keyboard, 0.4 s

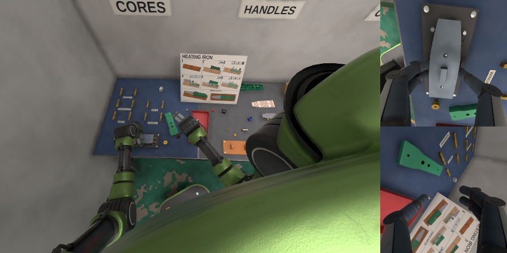R -57 802 449, -43 57 70, -59 -76 27, 61, tips 0 -39 145, 12 38 147, -12 38 147. L -294 900 373, 0 100 -1, 4 1 100, 50, tips 0 34 145, 12 -32 147, -12 -34 147. Base. Head -28 63. Camera 944, 0 89 45, 100 0 0

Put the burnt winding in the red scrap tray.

R> a69 f11 s22 i15 q26 l19 L> a22 r34 w4 x14
